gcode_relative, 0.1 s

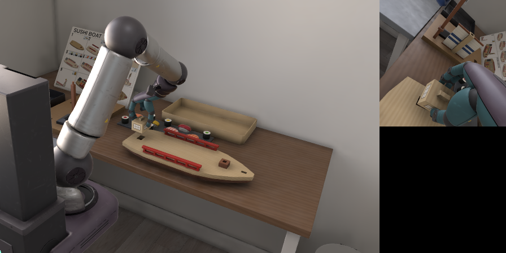R 479 59 108, 0 0 -100, 2 100 0, 41, tips 15 18 124, 24 74 125, 6 74 125, -10 42 56, -22 41 51. Base. Camera -534 -589 721, 81 37 -46, 46 -88 10

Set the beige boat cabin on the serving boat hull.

G91 G1 X-0.5 Y-0.6 Z-0.5 A0.0 B0.0 C0.0 S25.8
